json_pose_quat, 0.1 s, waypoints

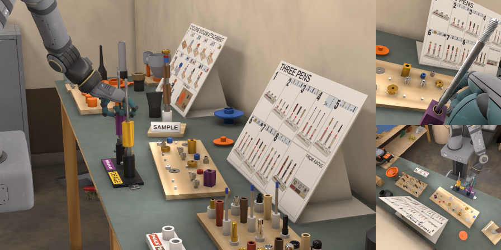R 420 314 911, 23 30 -93, 81 -58 2, 20, tips 14 16 90, 14 62 92, 5 37 62. Base. Camera 144 -1222 1339, 27 92 -28, 96 -29 -1
{"arm": {"position": [0.420, 0.314, 0.911], "rotation": [0.081, -0.872, -0.451, -0.174], "gripper": 0.020, "thumb": [0.014, 0.016, 0.090], "index": [0.014, 0.062, 0.092], "middle": [0.005, 0.037, 0.062]}, "base": [0.000, 0.000, 0.000]}

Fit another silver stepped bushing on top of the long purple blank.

{"arm": {"position": [0.420, 0.314, 0.990], "rotation": [0.081, -0.872, -0.450, -0.172], "gripper": 0.021, "index": [0.014, 0.061, 0.091], "middle": [0.005, 0.037, 0.061]}}
